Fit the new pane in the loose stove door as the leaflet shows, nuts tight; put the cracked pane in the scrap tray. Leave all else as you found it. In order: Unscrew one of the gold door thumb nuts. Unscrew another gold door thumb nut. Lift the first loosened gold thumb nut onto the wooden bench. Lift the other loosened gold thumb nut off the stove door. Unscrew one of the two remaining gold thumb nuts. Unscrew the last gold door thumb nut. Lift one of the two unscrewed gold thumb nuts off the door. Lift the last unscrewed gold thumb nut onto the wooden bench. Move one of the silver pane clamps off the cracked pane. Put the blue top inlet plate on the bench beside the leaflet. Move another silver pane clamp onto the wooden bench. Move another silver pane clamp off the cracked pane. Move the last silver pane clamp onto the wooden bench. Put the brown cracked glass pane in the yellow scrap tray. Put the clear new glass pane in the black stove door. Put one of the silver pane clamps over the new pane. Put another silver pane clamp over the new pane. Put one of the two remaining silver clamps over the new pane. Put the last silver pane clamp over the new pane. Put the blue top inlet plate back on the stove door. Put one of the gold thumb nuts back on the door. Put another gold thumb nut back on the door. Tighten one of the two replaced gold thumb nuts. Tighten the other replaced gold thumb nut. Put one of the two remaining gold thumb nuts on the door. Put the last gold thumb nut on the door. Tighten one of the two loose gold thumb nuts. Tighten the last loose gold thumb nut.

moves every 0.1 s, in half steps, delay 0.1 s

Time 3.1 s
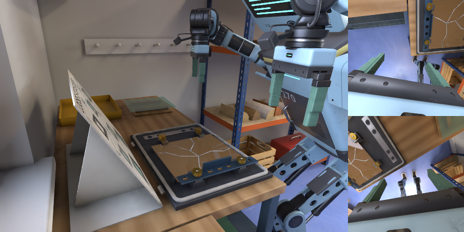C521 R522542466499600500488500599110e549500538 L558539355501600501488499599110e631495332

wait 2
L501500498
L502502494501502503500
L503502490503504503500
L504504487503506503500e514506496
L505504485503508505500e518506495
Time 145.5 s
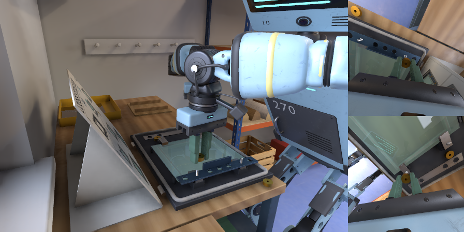C521 R520574429500600500400500497022e504536503 L514574364500600500418500442022e580511323

R499530504 L499528504500496500500
R500522500 L499522502
R500518500 L500522500
R500518500 L500522500
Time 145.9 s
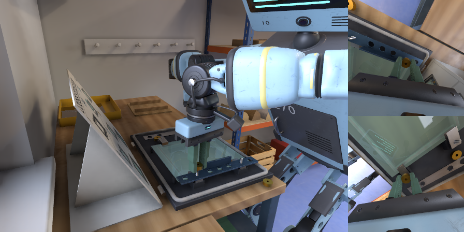C521 R520579429500600500400500497022e504539504 L514580365500600500419500441022e579514323

R500520500 L500520500
R500514500
L500504500
hold
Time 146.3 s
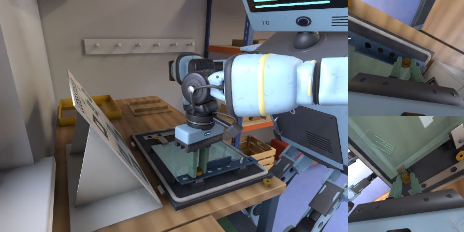C521 R520582429500600500400500497022e504540504 L514582365500600500419500441022e578515323

hold
R500504500500548500500 L500502500500548500500e500498500
R500504500500596500500 L500504500498598499500
R500504500500616500500 L500504500499616497500
R500504500501618498500e499500502 L500504500499616497500e499514497
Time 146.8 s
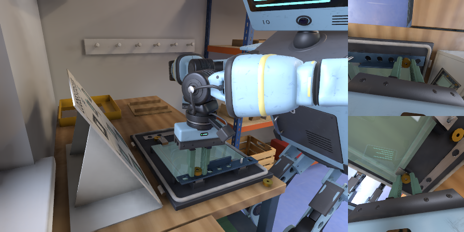C521 R520582429500600500414500550022e504540504 L514582365500600500400500494022e578517322

R500504500501618498500 L500504500499616497500
R500504500500618500500 L502504501499618497500e498510499
R500504500501618498500 L502504501499618497500
R500504500501618498500 L502504501499618497500
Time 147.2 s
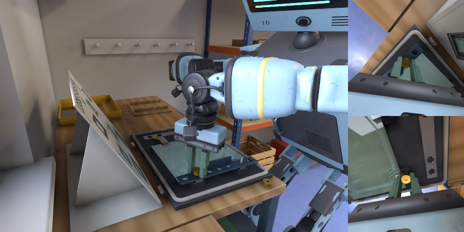C521 R520582429500600499494501600022e504540504 L514582365499600500440499580022e578519322

R500504500503618499500 L502504501499616497500e498508499
R500504500503620499500 L502504501497616497500
R501504498500620500500 L503504499497618497500
R501504498502618501500e497498501 L503504499497618497500e496508499
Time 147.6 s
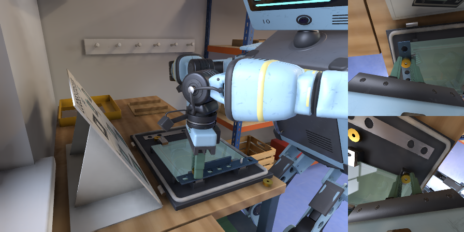C521 R520582429500600499573501568022e504540505 L514582365499600500523500597022e578521321

R501504498503618499500 L503504499497616497500
R501504498501618498500 L503504499497616497500
R501504498501618498500 L503504499497618497500e497506501
R501504498501618498500 L503504499499618497500
